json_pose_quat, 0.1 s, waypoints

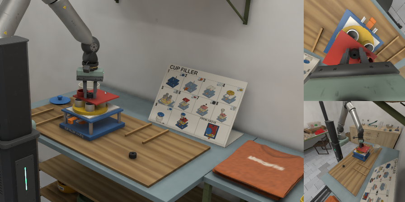R -25 -441 975, 0 1 -100, 73 68 1, 29. Base. Camera -1266 688 1590, 58 -73 -35, -77 -64 5
{"arm": {"position": [-0.025, -0.441, 0.975], "rotation": [0.001, -0.401, -0.916, -0.004], "gripper": 0.029}, "base": [0.000, 0.000, 0.000]}

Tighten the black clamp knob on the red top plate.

{"arm": {"position": [-0.026, -0.442, 0.975], "rotation": [0.001, -0.389, -0.921, -0.004], "gripper": 0.000}}
